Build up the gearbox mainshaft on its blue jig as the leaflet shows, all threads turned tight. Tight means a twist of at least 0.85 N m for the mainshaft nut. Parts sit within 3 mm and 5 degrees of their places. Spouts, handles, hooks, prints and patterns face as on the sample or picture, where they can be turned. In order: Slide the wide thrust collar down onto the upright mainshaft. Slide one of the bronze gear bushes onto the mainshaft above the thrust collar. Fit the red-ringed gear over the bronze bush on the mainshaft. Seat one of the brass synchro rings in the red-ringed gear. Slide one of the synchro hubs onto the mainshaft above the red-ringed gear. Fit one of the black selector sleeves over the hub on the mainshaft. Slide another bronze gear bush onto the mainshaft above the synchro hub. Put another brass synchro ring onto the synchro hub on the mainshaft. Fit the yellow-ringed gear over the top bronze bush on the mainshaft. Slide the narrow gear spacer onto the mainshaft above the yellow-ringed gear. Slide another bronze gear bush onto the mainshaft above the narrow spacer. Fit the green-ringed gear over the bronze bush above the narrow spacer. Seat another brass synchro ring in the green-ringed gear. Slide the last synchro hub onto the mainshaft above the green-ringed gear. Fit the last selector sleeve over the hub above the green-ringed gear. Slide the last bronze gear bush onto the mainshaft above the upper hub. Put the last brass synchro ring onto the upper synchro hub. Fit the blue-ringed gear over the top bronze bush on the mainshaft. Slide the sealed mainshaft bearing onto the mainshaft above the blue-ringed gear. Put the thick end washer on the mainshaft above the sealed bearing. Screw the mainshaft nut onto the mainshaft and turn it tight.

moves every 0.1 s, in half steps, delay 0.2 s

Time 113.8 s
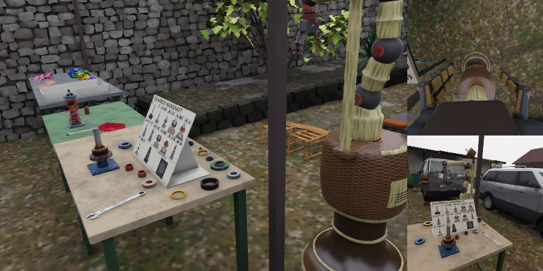C520 R631564690500600500586500551112e683494599

B523493542
B527492549
B530491555
B534491561
B537490566
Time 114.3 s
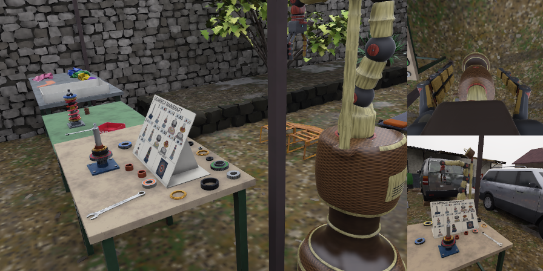C520 R616564694500600500578500562112e681493611

B540489571
B542489575
B544489579
B546488582
B547488585
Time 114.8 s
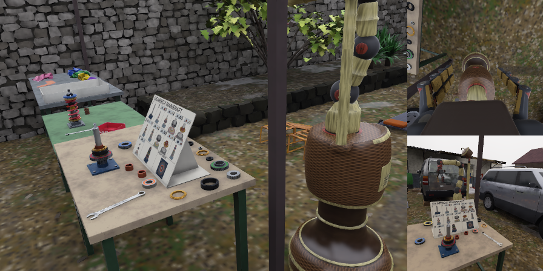C520 R591564695500600500561500579112e674493630

B549488588
B550488590
B551487591
B551487591
B551487590
